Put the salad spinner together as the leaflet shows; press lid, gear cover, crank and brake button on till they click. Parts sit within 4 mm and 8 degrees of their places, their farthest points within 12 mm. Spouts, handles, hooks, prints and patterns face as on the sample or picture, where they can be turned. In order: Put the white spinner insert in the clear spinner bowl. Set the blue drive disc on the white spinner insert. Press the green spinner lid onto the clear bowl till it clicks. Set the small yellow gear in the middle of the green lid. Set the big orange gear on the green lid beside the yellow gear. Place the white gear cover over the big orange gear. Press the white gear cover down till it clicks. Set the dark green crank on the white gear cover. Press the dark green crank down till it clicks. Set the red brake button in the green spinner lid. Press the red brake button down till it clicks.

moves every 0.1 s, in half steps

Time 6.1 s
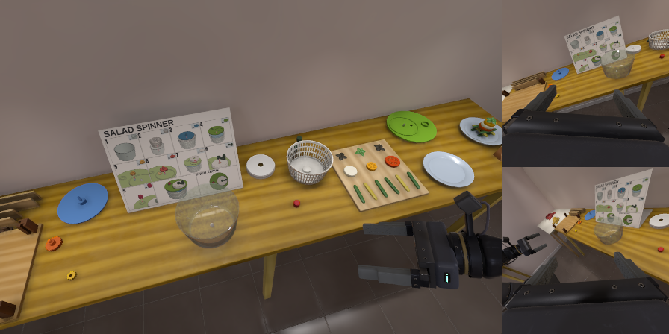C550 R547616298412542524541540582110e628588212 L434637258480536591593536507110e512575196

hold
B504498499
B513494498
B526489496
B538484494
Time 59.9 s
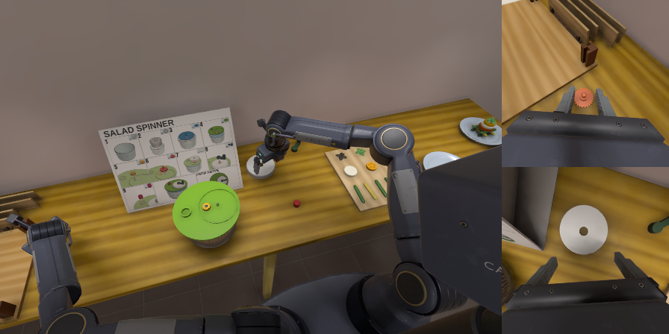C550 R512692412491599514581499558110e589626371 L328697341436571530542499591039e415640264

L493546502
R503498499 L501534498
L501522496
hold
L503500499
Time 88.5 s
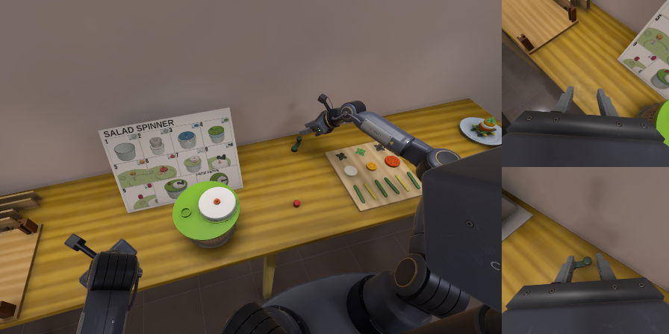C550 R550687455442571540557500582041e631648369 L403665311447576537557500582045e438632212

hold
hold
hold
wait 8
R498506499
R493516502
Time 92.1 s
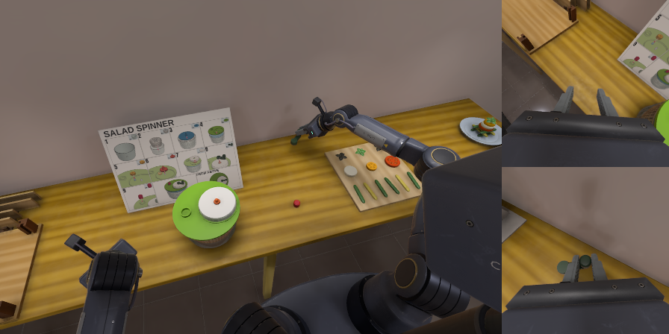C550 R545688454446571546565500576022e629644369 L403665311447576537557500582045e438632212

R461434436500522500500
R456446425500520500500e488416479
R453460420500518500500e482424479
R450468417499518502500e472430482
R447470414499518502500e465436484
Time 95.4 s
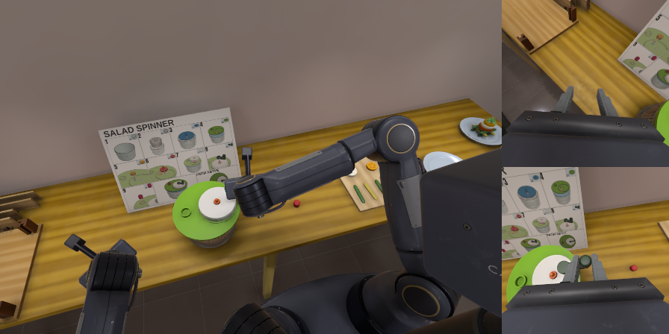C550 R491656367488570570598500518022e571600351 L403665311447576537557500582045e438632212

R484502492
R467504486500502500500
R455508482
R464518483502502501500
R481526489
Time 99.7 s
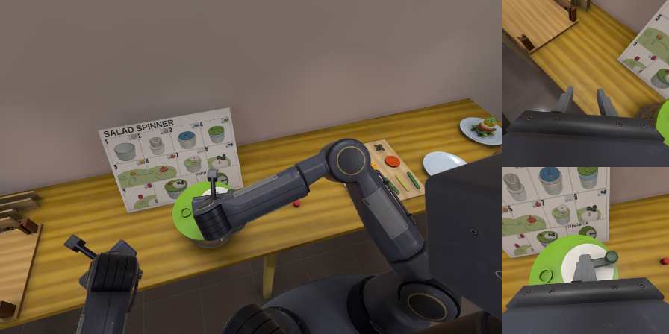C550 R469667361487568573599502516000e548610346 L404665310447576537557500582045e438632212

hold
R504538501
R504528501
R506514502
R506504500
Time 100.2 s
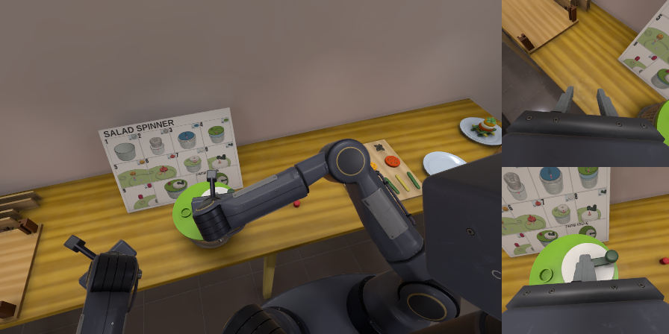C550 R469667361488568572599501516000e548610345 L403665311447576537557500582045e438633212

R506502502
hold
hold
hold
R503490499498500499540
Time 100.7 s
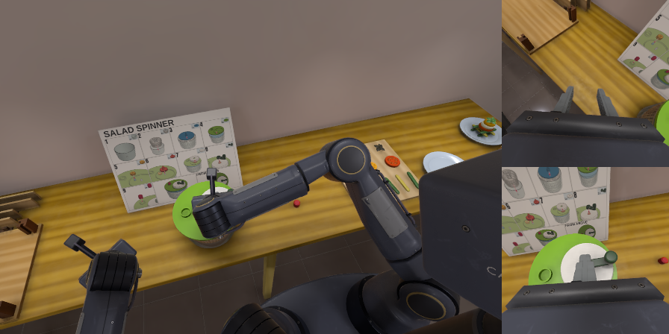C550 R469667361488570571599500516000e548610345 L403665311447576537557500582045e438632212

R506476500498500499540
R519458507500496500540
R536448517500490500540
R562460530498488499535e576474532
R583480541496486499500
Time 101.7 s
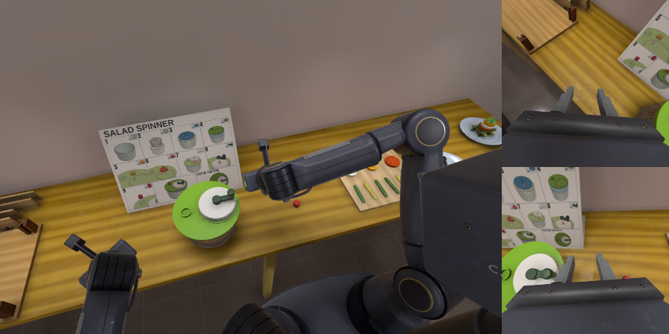C550 R502660375476573564593500536041e591600355 L403665311447576537557500582045e438632212

R592544515496484499500e604502498
R587552507498484499500e594504492
R585560500499484497500e586506490
R582568495497484497500e577510491
R577572493496486499500e568516492
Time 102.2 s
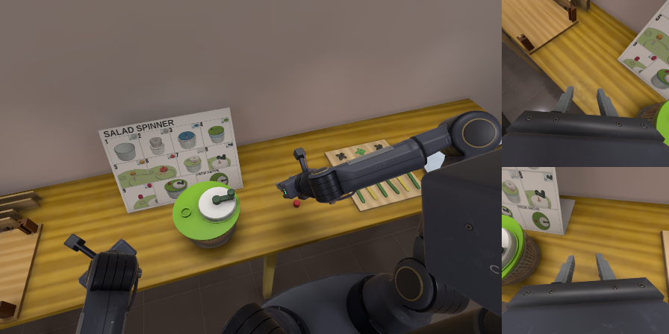C550 R525675377468575557587499550041e616601354 L403665311447576537557500582045e438632212

R567568491498488499500e559520495
R556558490498490499500e547522497
R539542490498492499500
R525526494
R514512496498498499500
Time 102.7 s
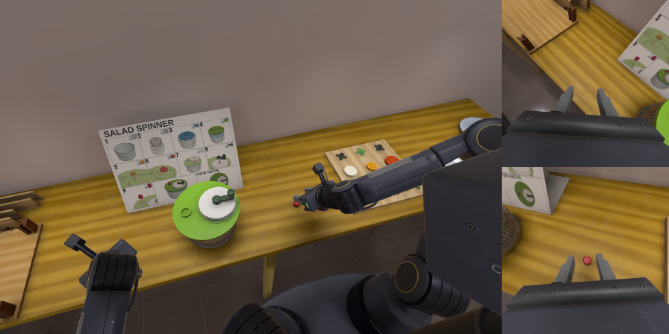C550 R538689375463576553582500557041e627606353 L403665311447576537557500582045e438632212

hold
R503500499500500500500
hold
hold
R501498498
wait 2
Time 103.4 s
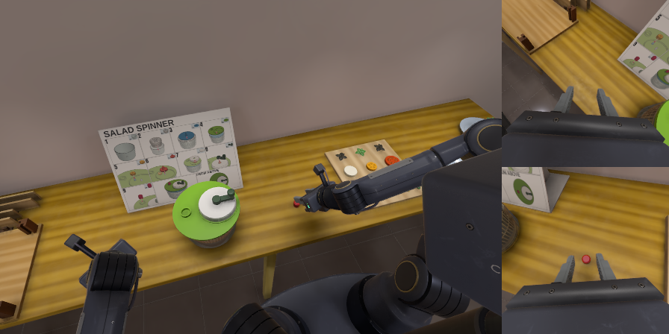C550 R539690375463576553582500558041e628606353 L403665311447576537557500582045e438632212

hold
R499506502
R496518505
R492534512
R490546516
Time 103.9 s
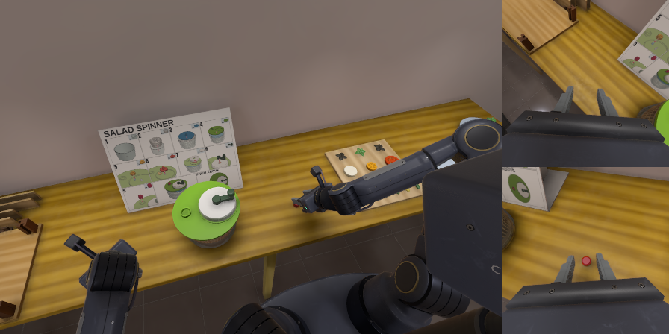C550 R537695377463577553582500558041e626610357 L403665311447576537557500582045e438632212

R492550512
R495548507
R499536502
R501522498
hold
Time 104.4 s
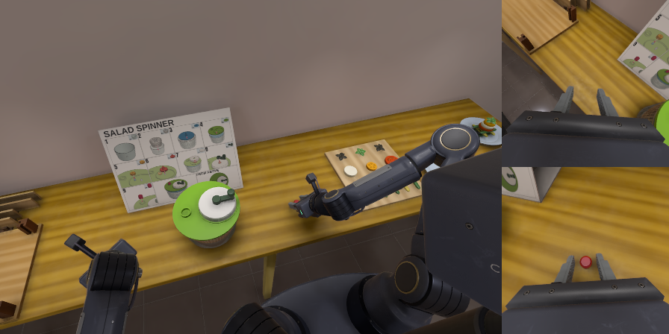C550 R536705378463577553582500558041e623621364 L403665311447576537557500582045e438632212

hold
R503498499
hold
R503500499500500500478
hold
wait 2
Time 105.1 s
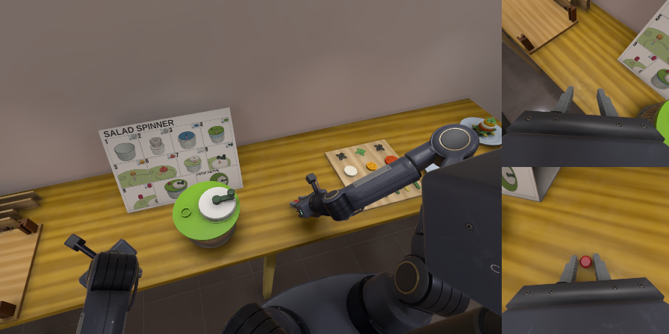C550 R536705378463577553582500558023e623621365 L403665311447576537557500582045e438632212

hold
hold
R501496498
R503486499e506494494
R501470498
R499444497500494500500
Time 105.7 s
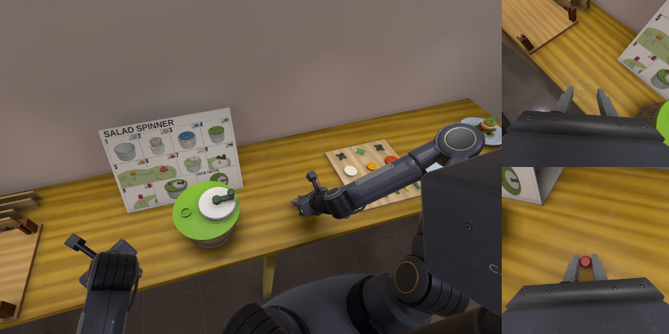C550 R536701378463577552581500558022e624619363 L403665311447576537557500582045e438633212

R493420495500488500500
R486408493500484500500
R474400489500480500500e511428436
R460398486500480500500e503446448
R451404483499482502500e495464466
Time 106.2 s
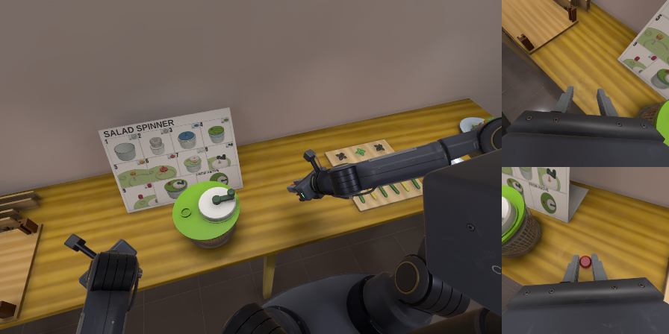C550 R530678376456577547572499569022e626599347 L403665311447576537557500582045e438632212

R441412480499482502500e483480488
R433418479500482500500e475492506
R426426476500482500500e462500519
R418432474500480500500e450504527
R414446472500480500500e438510533
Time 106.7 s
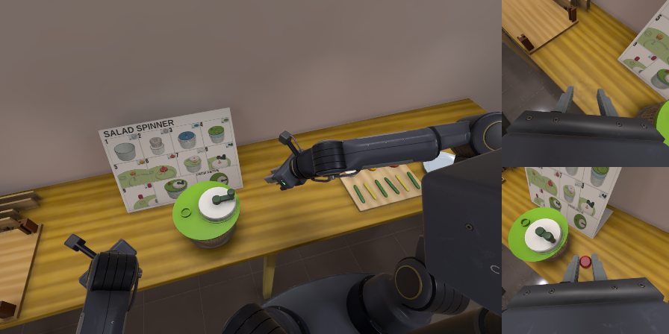C550 R508654370448577537557500582022e618597349 L403665311447576537557500582045e438632212

R407456470500480500500e426514538
R403476469499480502500e417520537
R399492467501480503500e410524533
R401508468502480501500
R403520469500480500500
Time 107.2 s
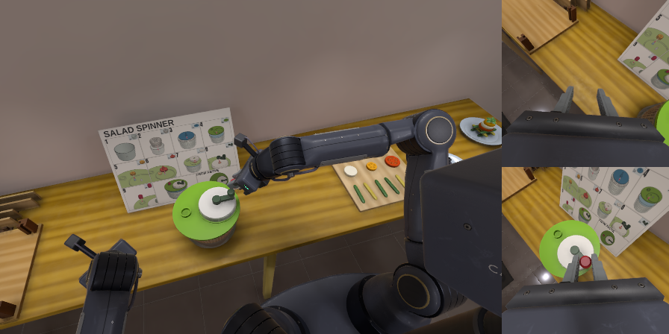C550 R480652361442577526541500591022e594603358 L403665311447576537557500582045e438632212

R403532469499482502500
R407542470501484503500
R418544474501486503500
R432542476499488502500
R453530484499490502500
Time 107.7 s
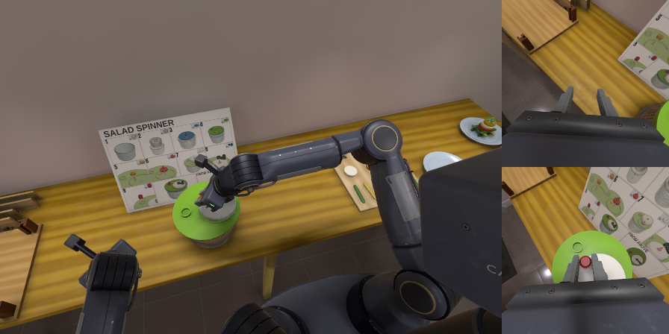C550 R457663354439577517527500596022e571612361 L403665311447576537557500582045e438632212

R472520490501494503500
R489506496
R499500497500500500500
hold
hold
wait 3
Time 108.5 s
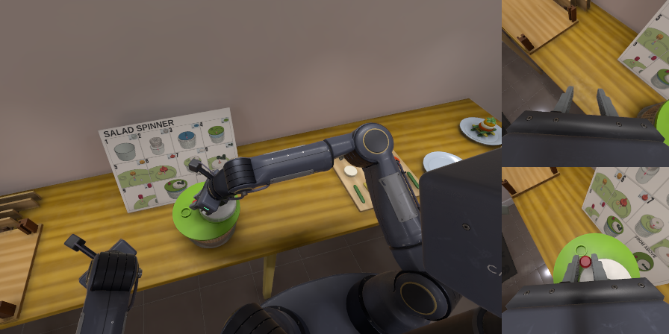C550 R454665353438577517526500597022e567615360 L403665311447576537557500582045e438632212

R490500499
R475504498
R459512496
R453520496
R467528497
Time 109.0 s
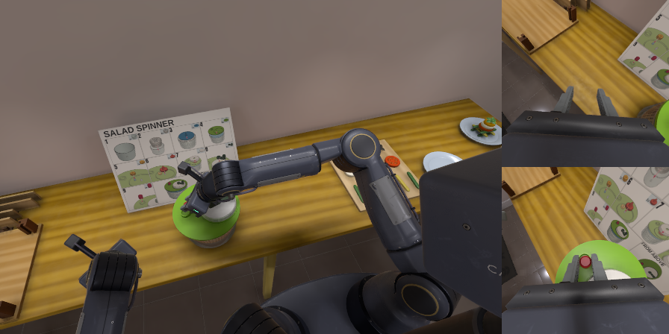C550 R446668353438577516526500597022e559618359 L403665311447576537557500582045e438632212

R488528498
R500524500
R503520499
hold
hold
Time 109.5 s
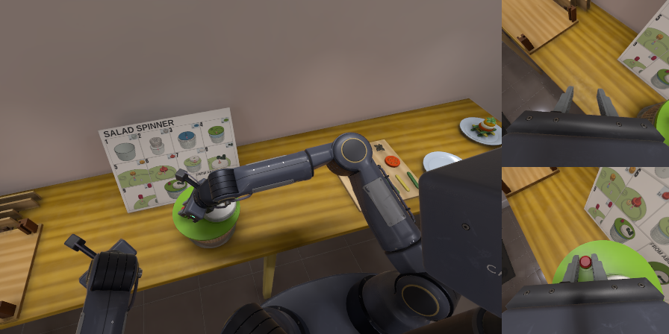C550 R444674353438577517526500597022e557621359 L403665311447576537557500582045e438632212

hold
R504500499500500500510
hold
hold
hold
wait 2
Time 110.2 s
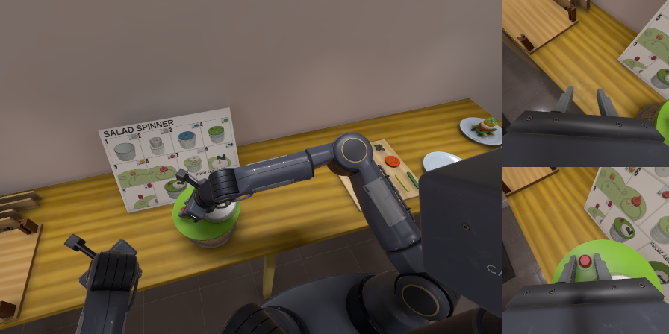C550 R444674353438577517526500597032e557621359 L403665311447576537557500582045e438632212

R501492498e497506501 L503498499
R501482498
R503476499
R503472499
R503478499
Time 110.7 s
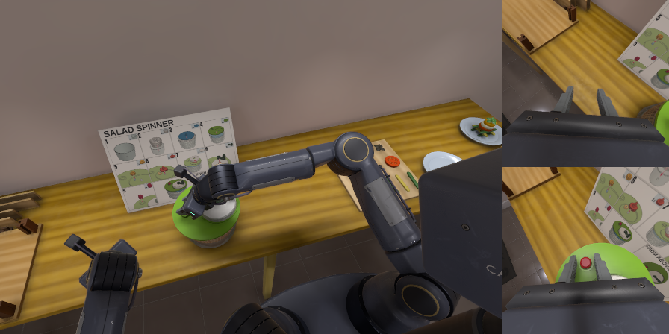C550 R444669353438577517526500597032e557620359 L403665311447576537557500582045e438632212

hold
hold
hold
R503498497500498500468
hold
R503498499
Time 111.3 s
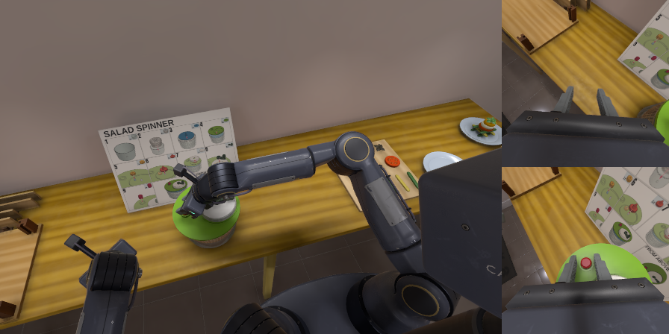C550 R444669353438577516525500597032e557620359 L403665311447576537557500582045e438632212

hold
hold
hold
hold
hold
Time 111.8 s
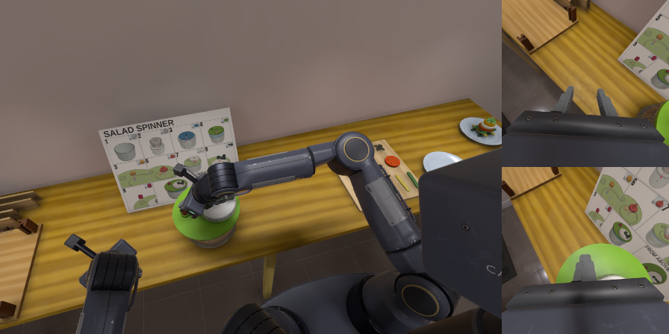C550 R444669353438577516525500597000e557620359 L403665311447576537557500582045e438632212

R503502499
R501506498
R500512500
R500512500
R503508499
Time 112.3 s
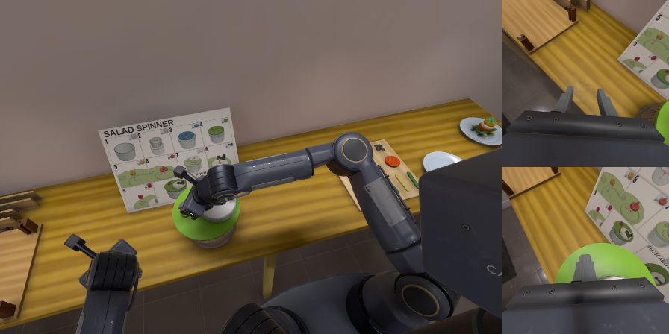C550 R443671353438576516525500597000e557621359 L403665311447576537557500582045e438632212

hold
hold
hold
R502514501
R504524501
R504538501
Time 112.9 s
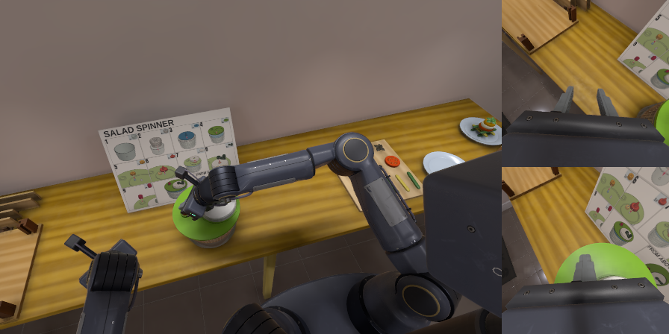C550 R444671353436575516525500597000e557621359 L404665311447576537557500582045e438632212

R503550503
R503554503
R503558503
hold
R503556503
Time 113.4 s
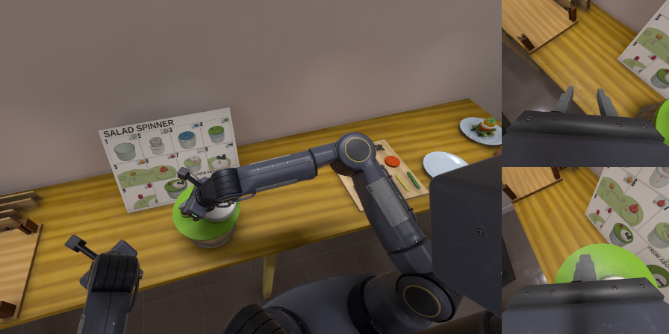C550 R444671353434573517525500597000e558621360 L404665310447576537557500582045e438633212

R503542503498502489500
R504528501
R502516501
R503506499
R503504499
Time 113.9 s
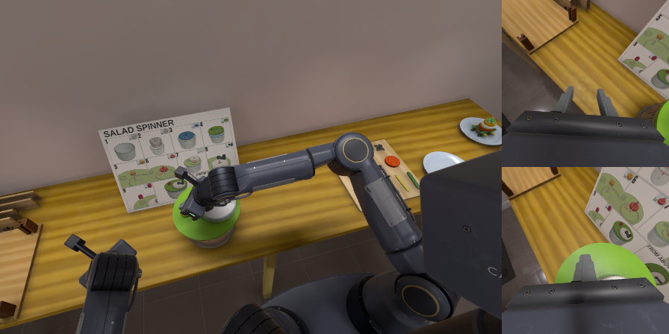C550 R444671353437576517526500597000e557620359 L403665311447576537557500582045e438633212

hold
hold
hold
R503512499
R502522501
R504534501
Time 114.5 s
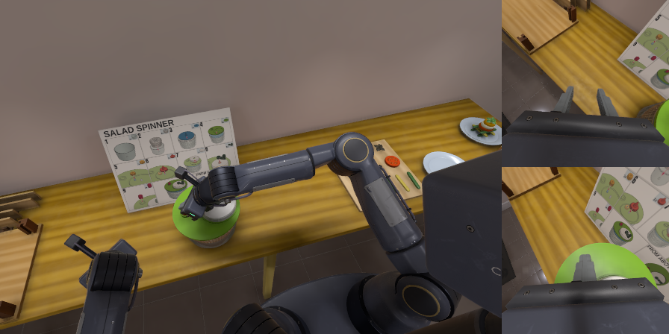C550 R444671353437575517526500597000e557620359 L404665311447576537557500582045e438632212

R503548503
R503558503
R505566504
R503568503
R502570505
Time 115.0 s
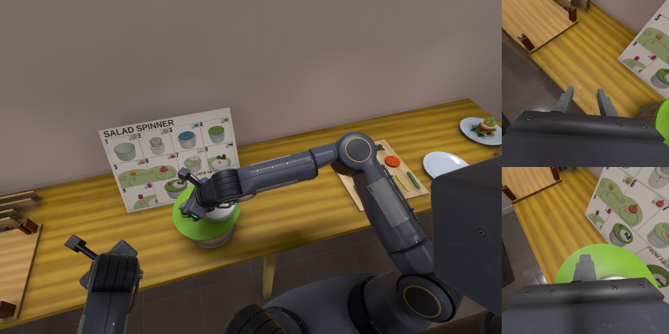C550 R444671353433573518525500597000e558620359 L404665310447576537557500582045e438632212

R503566503
R503560503
R503544503
R504526501
R503514499
R503506499
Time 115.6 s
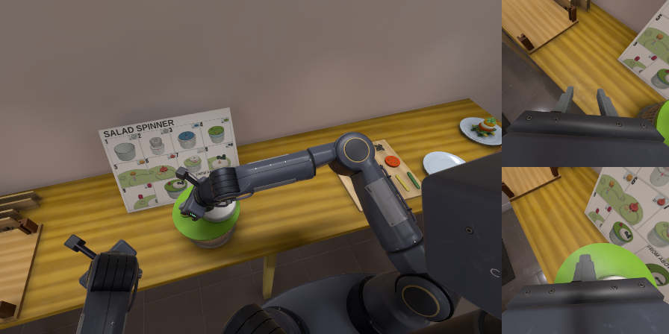C550 R444671353436575517526500597000e557620359 L403665311447576537557500582045e438633212

R503504499
hold
hold
R503490499500500500540
R505474498500500500540
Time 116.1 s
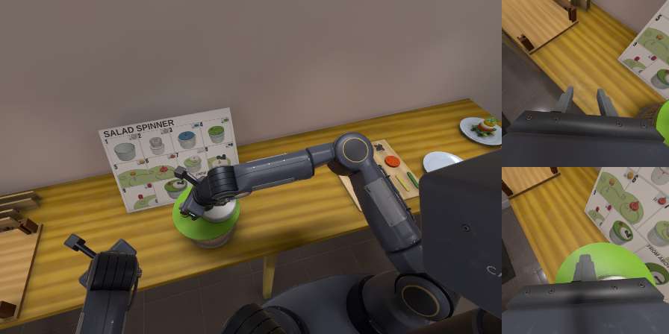C550 R444671353438576517526500597000e557620358 L403665311447576537557500582045e438632212

R517448495500500500540
R533430490500500500540
R554434485500500500540e546466503
R565450482500500500540
R556466485500500500540
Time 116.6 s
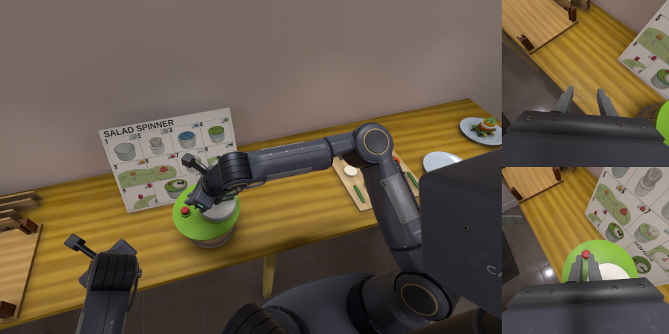C550 R452657351438576517526500597010e567611358 L403665311447576537557500582045e438632212

R536480489500500500540
R517490495500500500540
R505496498500500500540
R503500499500500500539
hold
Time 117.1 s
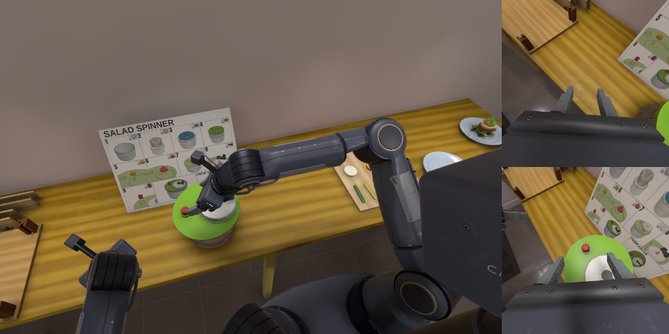C550 R458653349438576517526500597082e571609358 L403665311447576537557500582045e438632212

hold
hold
hold
hold
hold
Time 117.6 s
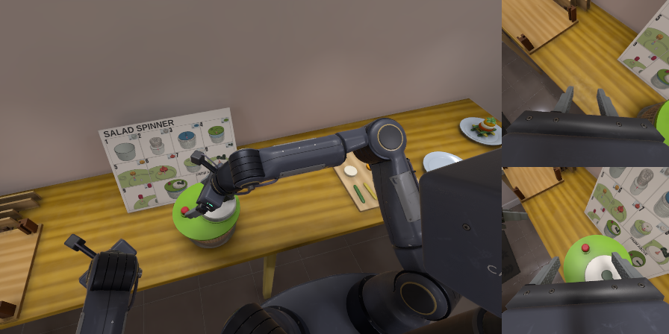C550 R458653349438576517526500597100e571609358 L403665311447576537557500582045e438632212

hold
hold
hold
hold
hold
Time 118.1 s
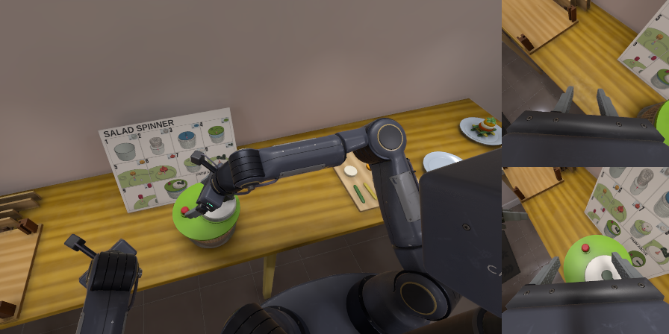C550 R458653349438576517526500597100e571609358 L403665311447576537557500582045e438632212

done
